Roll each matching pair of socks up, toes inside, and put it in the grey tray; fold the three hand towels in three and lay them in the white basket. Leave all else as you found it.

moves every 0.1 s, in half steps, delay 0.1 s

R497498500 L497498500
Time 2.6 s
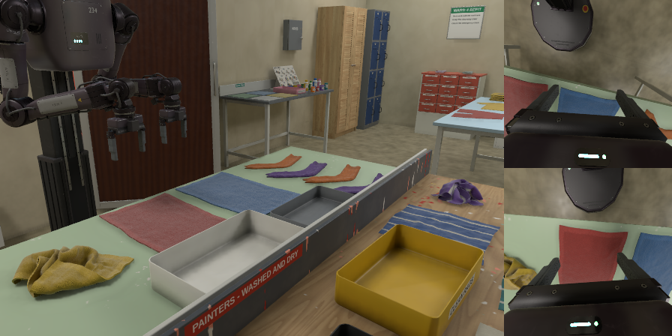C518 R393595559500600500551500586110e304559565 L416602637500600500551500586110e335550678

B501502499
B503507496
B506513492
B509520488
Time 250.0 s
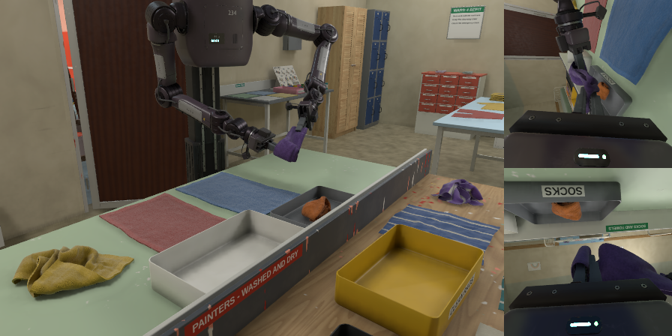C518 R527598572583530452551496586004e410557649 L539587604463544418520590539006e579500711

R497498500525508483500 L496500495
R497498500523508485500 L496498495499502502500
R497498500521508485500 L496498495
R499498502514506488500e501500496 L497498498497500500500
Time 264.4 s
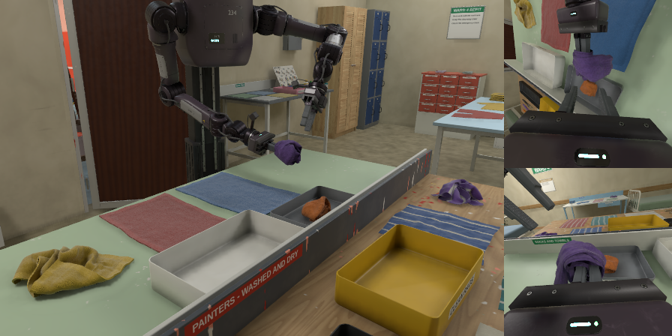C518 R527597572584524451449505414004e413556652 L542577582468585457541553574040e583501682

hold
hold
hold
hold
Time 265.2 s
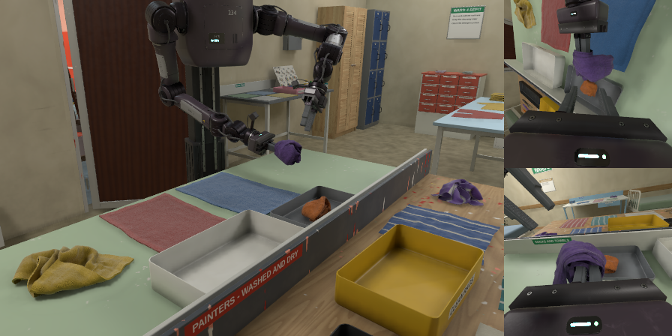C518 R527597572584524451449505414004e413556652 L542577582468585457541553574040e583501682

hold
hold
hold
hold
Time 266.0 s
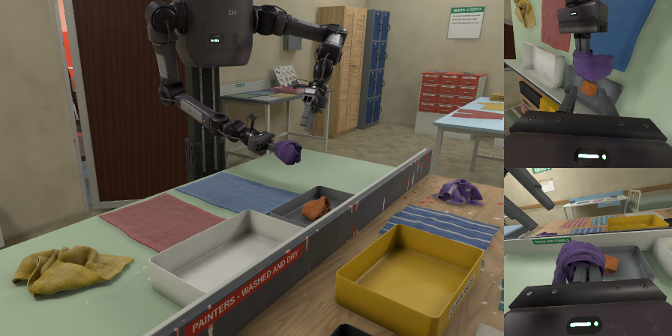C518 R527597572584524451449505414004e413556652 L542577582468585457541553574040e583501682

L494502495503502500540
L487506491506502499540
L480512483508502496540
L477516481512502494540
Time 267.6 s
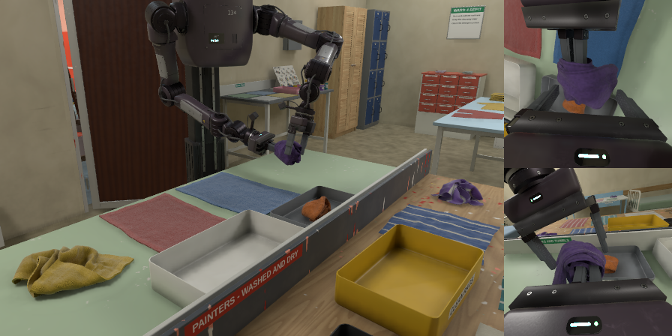C518 R527597572584524451449505414004e413556652 L532600574477596486549524584110e573509651

L493520500
L494512498
hold
hold
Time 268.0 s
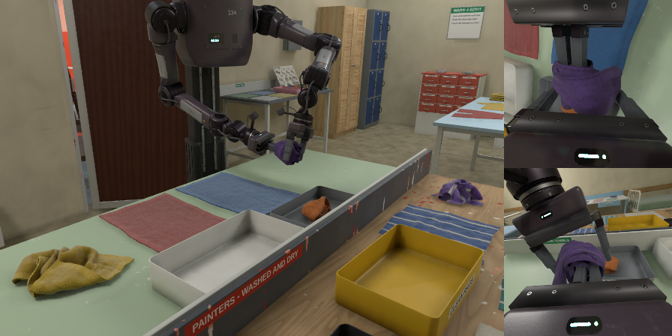C518 R527597572584524451449505414004e413556652 L531605574477596485549524584110e571511650

L496498502
hold
L497498500500500500495
hold
L497498498
L495498496
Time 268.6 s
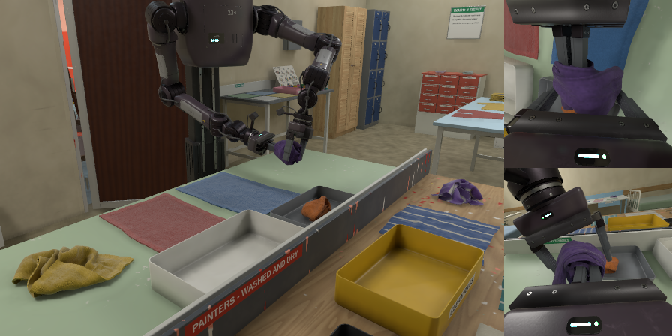C518 R527597572584524451449505414004e413556652 L531605574477596485549524584109e571511649

L494496495500500500495
L494496495
L492498494500500500495
L493498493
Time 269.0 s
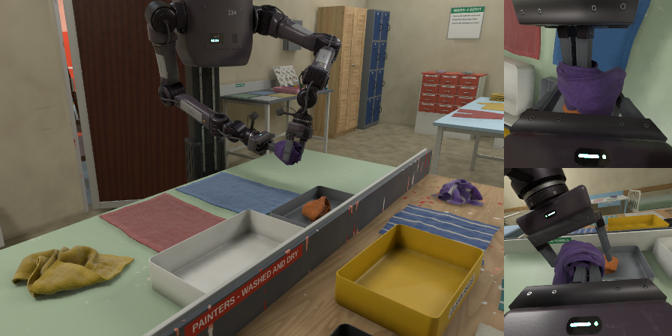C518 R527597572584524451449505414004e413556652 L530604572477596485549524584094e570512648

L493498493501500498495
L492498494
L494498495500500500495
Le494512501
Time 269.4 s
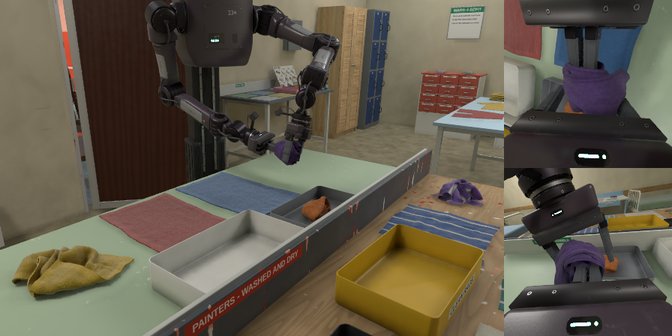C518 R527597572584524451449505414004e413556652 L529604571477596486549524584084e568512646

L496496499498500499495
hold
L497498500500500500495
hold
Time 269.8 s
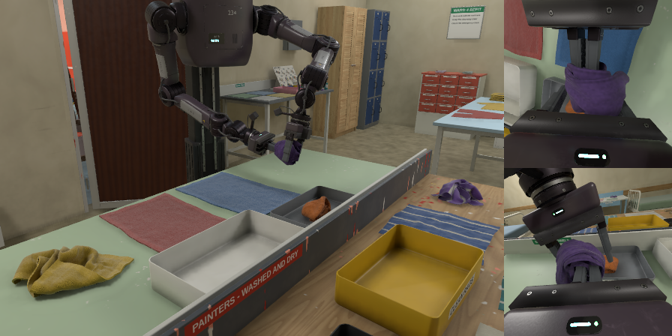C518 R527597572584524451449505414004e413556652 L529604570477596485549524584075e568513647

L499498502500500500495
L499498502
L497498500500500500495
L497498500
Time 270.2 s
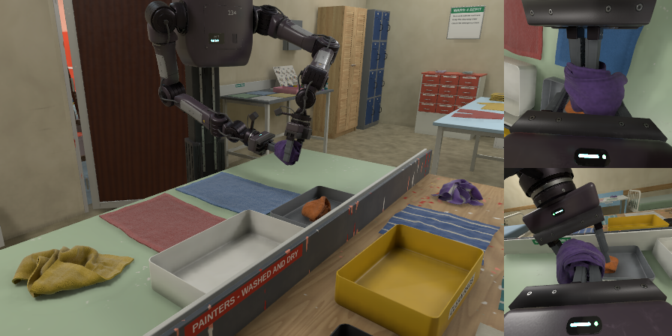C518 R527597572584524451449505414004e413556652 L529604570477596486549524584065e568513647

L497498500500500500495
hold
L499498502498500499495
hold
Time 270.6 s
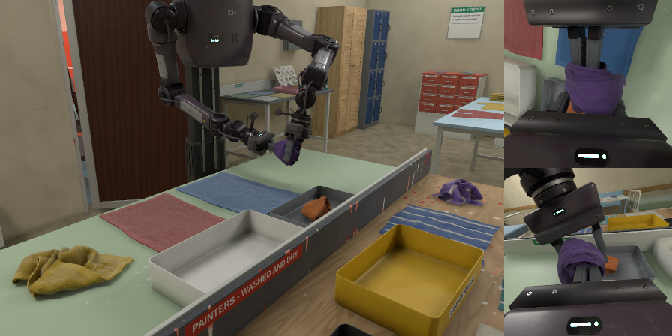C518 R527597572584524451449505414004e413556652 L529604570477596486549524584055e568513646

L498500503500500500495
hold
L497498500500500500495
hold
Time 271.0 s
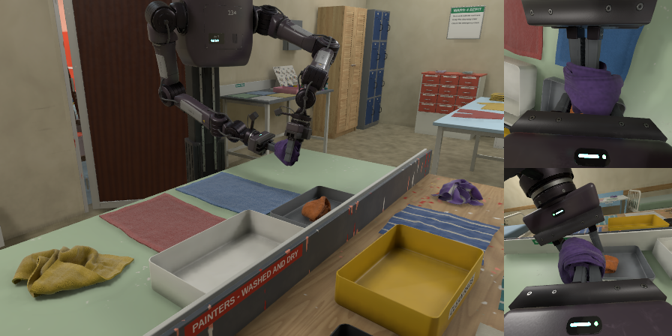C518 R527597572584524452449505414004e413556652 L529604570477596485549525584045e568513647

L499498502500500500495
hold
L498500503501500498495
hold
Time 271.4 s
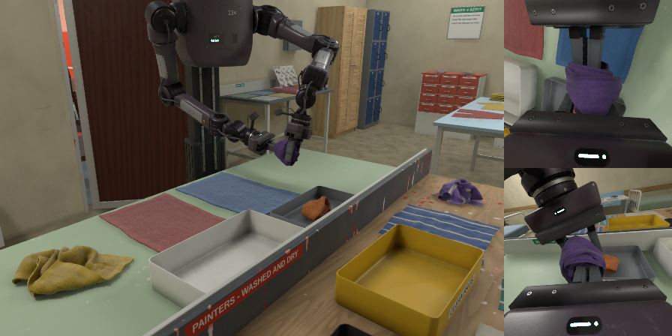C518 R527597573584524452449505414004e413556652 L529604570477596485549525584037e568513647

L498500503500500500495
hold
L496498505500502500495
hold
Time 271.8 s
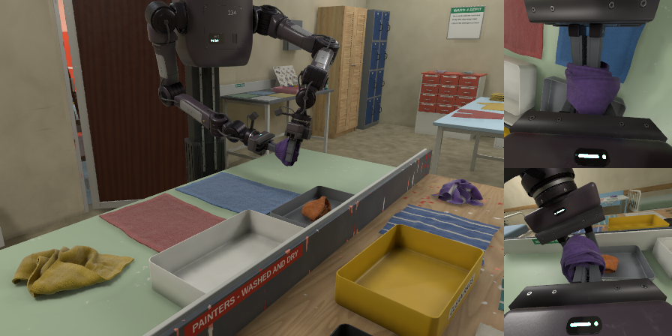C518 R527597572584524451449505414004e413556652 L529604570477596485549524584029e568513646

L495498504500500500495
hold
L495498504500500500495
hold
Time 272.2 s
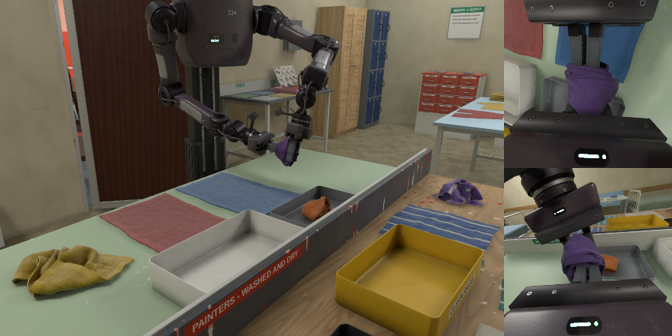C518 R527597572584524452449505414004e413556652 L529604570477596485549524584024e568513647

L495498504500502500495
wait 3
R498498499501502498510 L495498504500500500495
R498498499501502498508
R500498497
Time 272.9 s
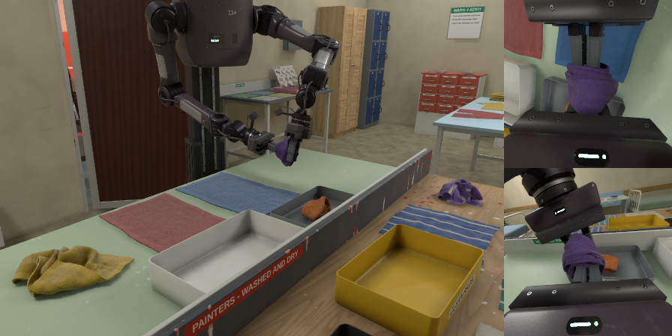C518 R527597573584524452449505414004e413556653 L529604570478596486549524584021e568513646

hold
L496500502499500502495
hold
L495498504
hold
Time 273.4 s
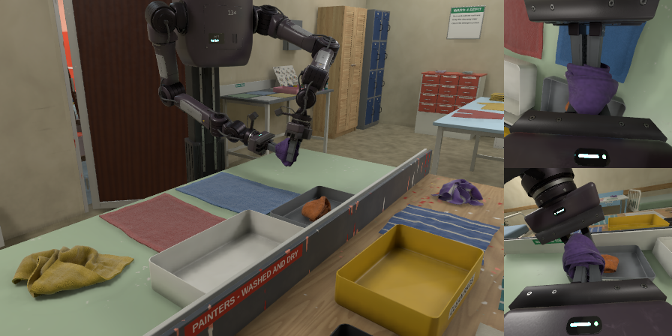C518 R527597572584524451449506414007e413556653 L530604570477596485549524584020e568513647

hold
hold
L492498501500502500495
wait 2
R500496503
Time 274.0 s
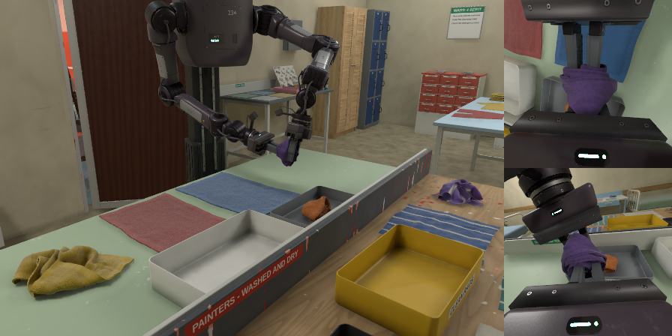C518 R527597572584524451448506415011e413556653 L530604570477596486549524584019e568513647

R496496505
R495496506 L493498503500500500505
R493494507
R489494509 L496498499500500500505
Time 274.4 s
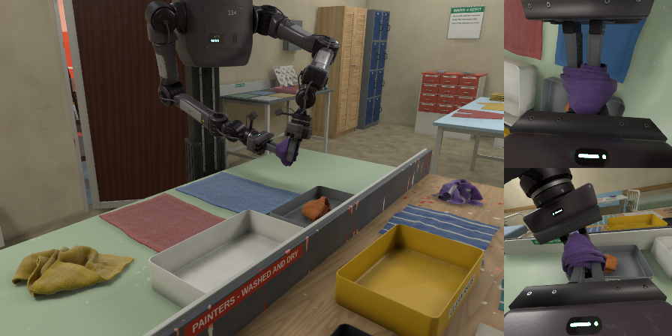C518 R526597573584524451448506415011e412555653 L529604570477596486549524584018e568513647

R489494509
R487496508 L497500500500500500505
R486496509
R486496509e499496512 L499498502500500500505
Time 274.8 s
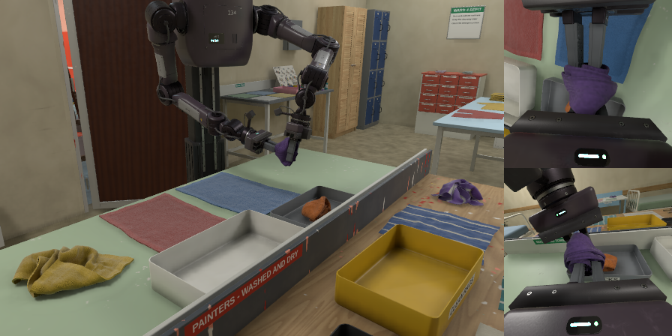C518 R524596574584524451448506415012e411555655 L529604570477596486549524584015e568513646

R487496508e504494515
R488496506e502496511
R489496505
R492496504
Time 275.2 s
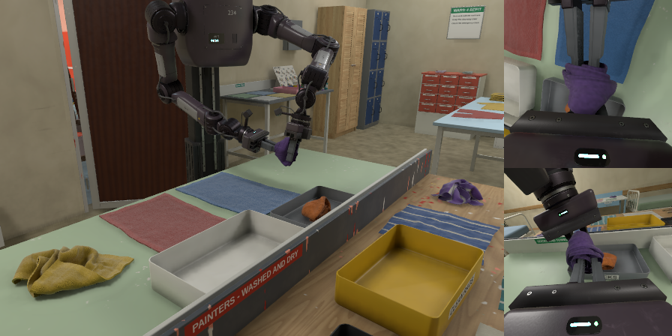C518 R521596575584524451448506415012e410554658 L529604570477596486549524584014e568513646

R496498502
hold
hold
hold
L505502496
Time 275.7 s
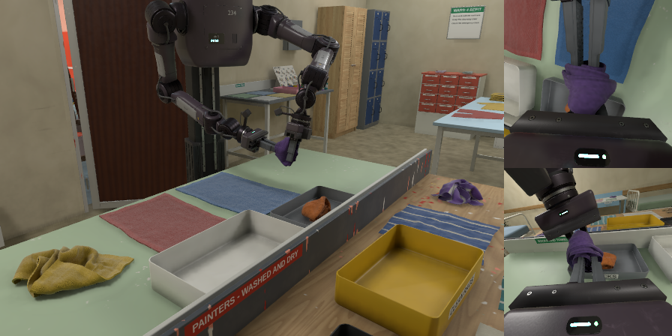C518 R521595576584524451448506415012e410553659 L529604570477596486549524584014e568513646

L517506490498500499500
L530506482
L539504477496500499500
L544498473488502499500
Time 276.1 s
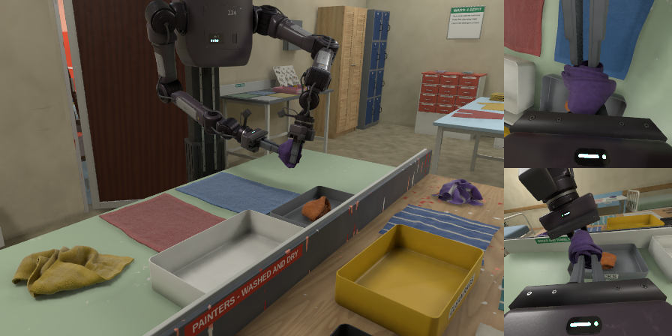C518 R521595576584524451448506415012e410553659 L533605568477596485549524584014e567513645

L548494471482504497500
L549488469482504497500
L549486469482504497500
L549486469481504496500
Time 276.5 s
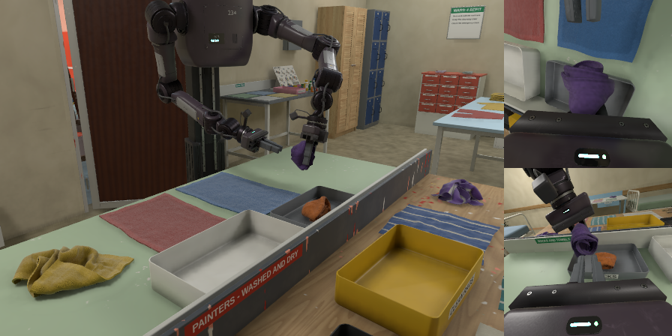C518 R521595576584524451448506415012e410553659 L544605561478595476552532579014e569512647

L548486471482504497500
L547484472484502498500
L547480472484502498500
L542480476487502498500
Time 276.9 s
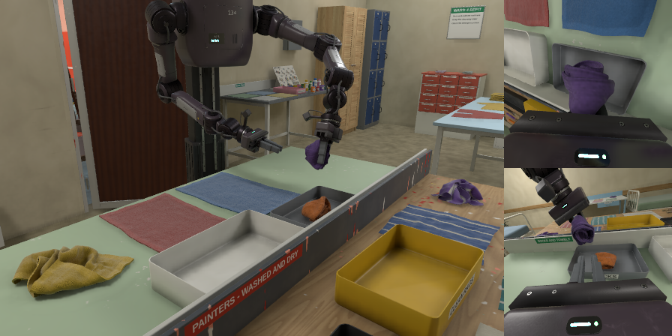C518 R521595576584524451448506415012e410553659 L555602554479591464554541573014e570511649

L537482480488500496500
L526486484491500499500e501490496
L516490492494500498500
L505492496
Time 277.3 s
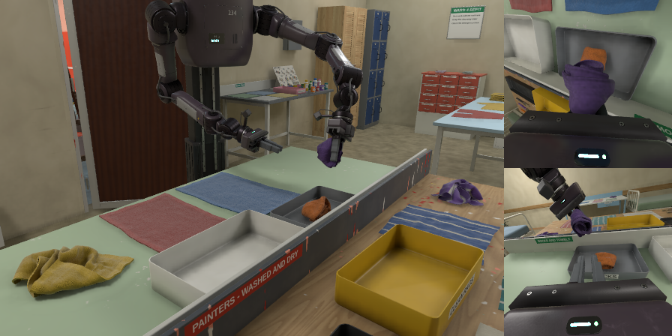C518 R521595576584524451448506415012e410553659 L564598549480588457555546569014e571510650

hold
hold
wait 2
L496498502499502502500
hold
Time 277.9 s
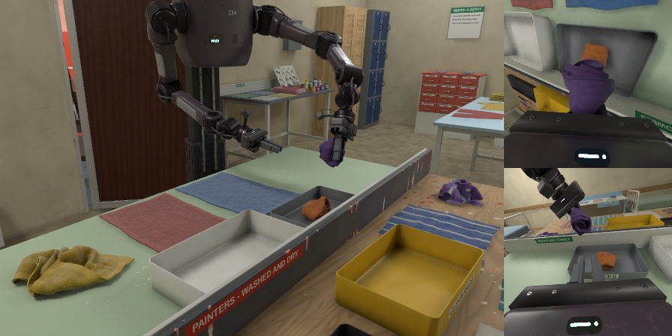C518 R521595576584524451448506415012e410553659 L565598549481588456556547569014e572509650

L497498500500500500500
hold
hold
hold
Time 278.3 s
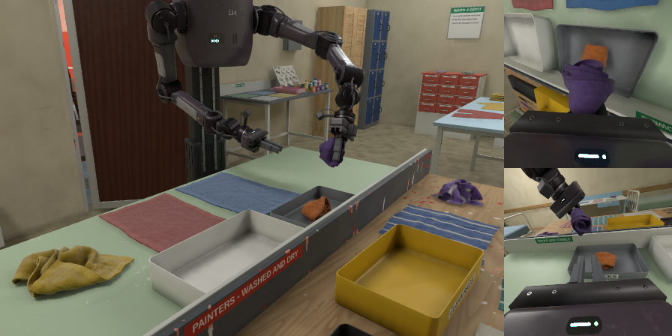C518 R521595576584524451448506415012e410553659 L565598549480587456556547568014e572509649

hold
hold
R497506500e502510497 L496506502e496510495
R497522500e502524497 L496520502e496524495
R497536500e504538495 L497536500e496538495
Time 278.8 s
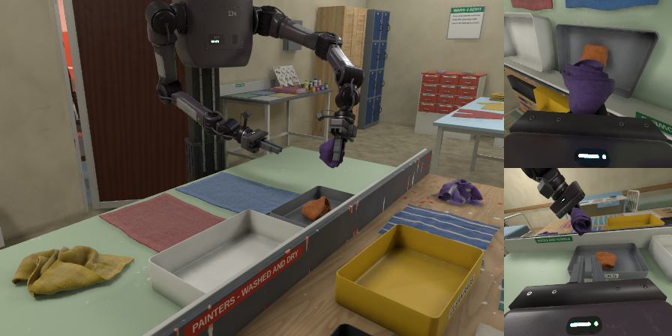C518 R521597576584524451448506415012e410554659 L565599549480588456556547568014e572510649

R497546500e504544495 L499546502e495546494
R497550500e504544495 L497548500e495546494
R497544500e504544495 L497544500e495544494
R498540503e502542497 L496540502e496542495
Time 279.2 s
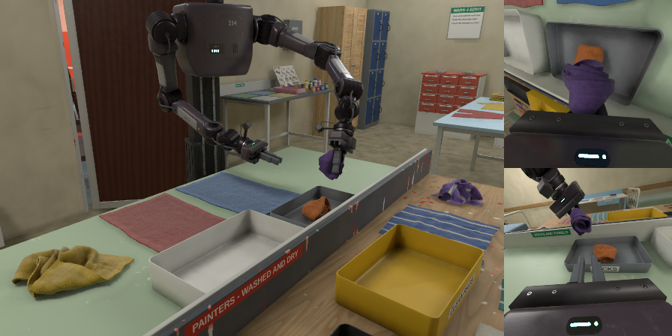C518 R521608576584524451448506415012e410563658 L565610549480588456556547568014e571519649

R498536503e502542497 L496536502e498540496
R496538502e502542497 L496534502e498540496
R497540500e502542497 L497536500e498542496
R497534500e501542498 L499534502e498540496
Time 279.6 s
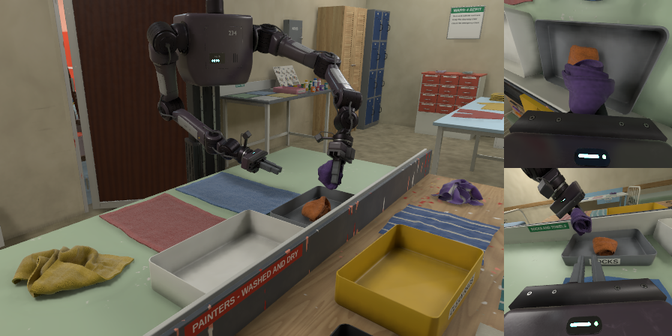C518 R521617576584524451448506415012e410572658 L565619549480587456556547568014e571528649

R497520500e502536501 L497520500e501530498
R497506500 L497504500
hold
hold
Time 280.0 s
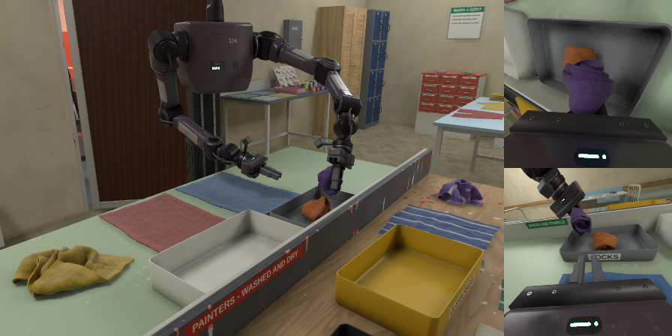C518 R521620576584524451448506415012e409579659 L565622549480588456556547568014e572534649

hold
hold
hold
hold
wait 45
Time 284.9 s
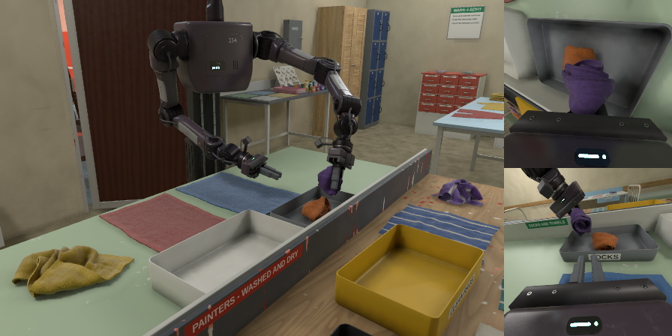C518 R521620576584524451448506415012e410578659 L565623549480588456556547568014e572534649

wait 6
L498502503
L498510503
L500518503
L500522503
L502526504
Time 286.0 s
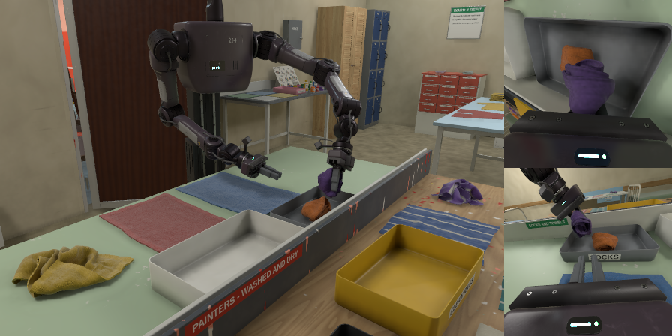C518 R521620576584524451448506415012e410578659 L565625549480588456556547568014e571535649

L504528505
L503530507
L501528506
L505526506
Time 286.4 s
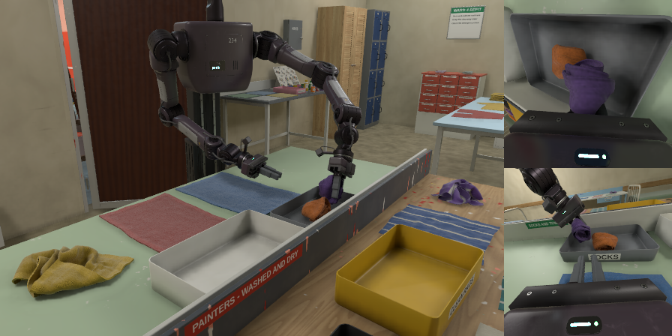C518 R521620576584524451448506415012e410578659 L566632550480588456556547568014e569538648

L506524509
L508520513
L509516514
L508510513
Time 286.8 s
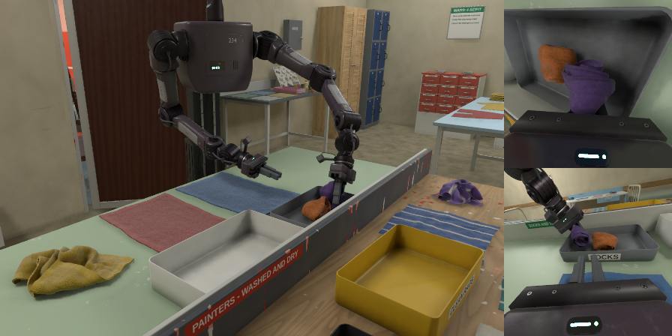C518 R521620576584524451448506415012e410578659 L568638551480588456556547568014e567541647

L503504510
hold
L498498503
hold
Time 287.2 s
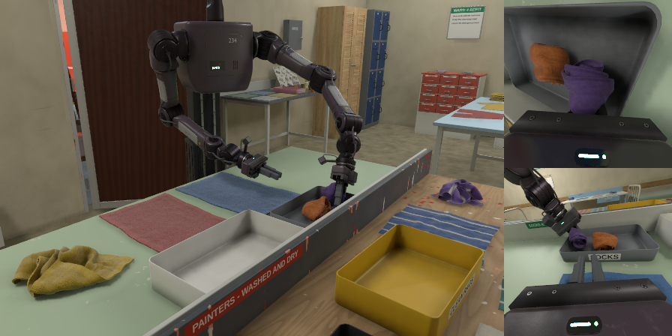C518 R521620576584524451448506415012e410578659 L570639553480587456556547568014e567542648

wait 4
L497498500500500500540
L497498500500500500540
L497496500500500500540
L496496502500500500540
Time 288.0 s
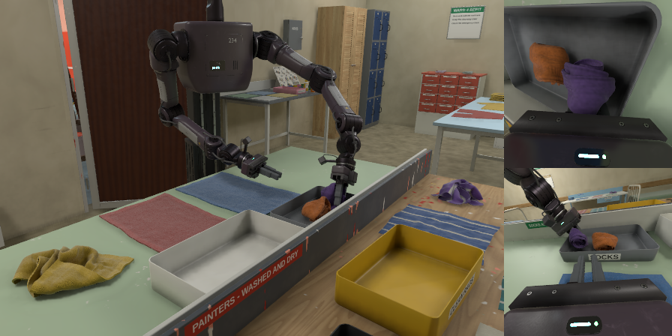C518 R521620576584524451448506415012e410578659 L570640553480588456556547568026e567542648

L496498502500500500531
hold
hold
hold
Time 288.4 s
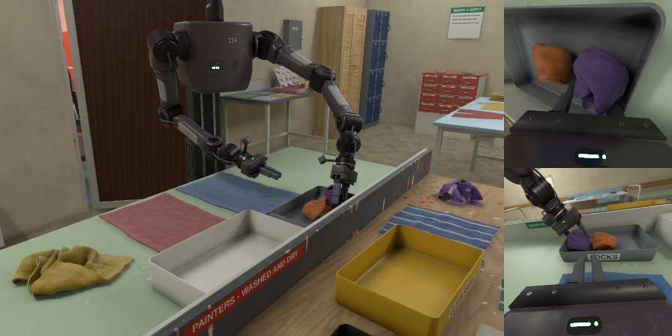C518 R521620576584524451448506415012e410578659 L570639553480587456556547568054e567542648

hold
hold
hold
hold
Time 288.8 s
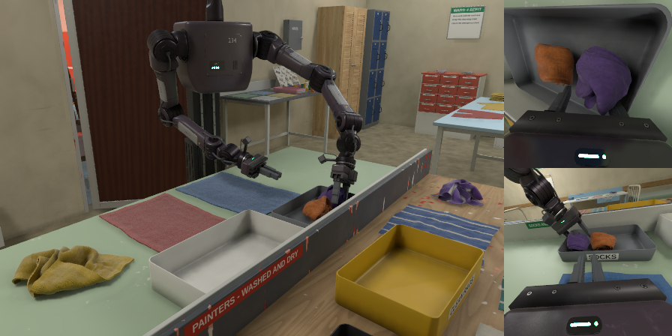C518 R521620576584524451448506415012e410578659 L570638553480587456556547568063e567541648

hold
L499502504
L502494504
L504480508
L506464512
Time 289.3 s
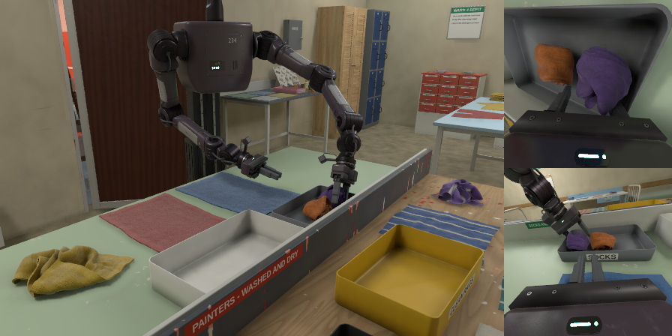C518 R521620576584524451448506415012e410579659 L570638553480588456556547569064e568541648

L508458520
L508454523e526474526
L508454523
L505456521
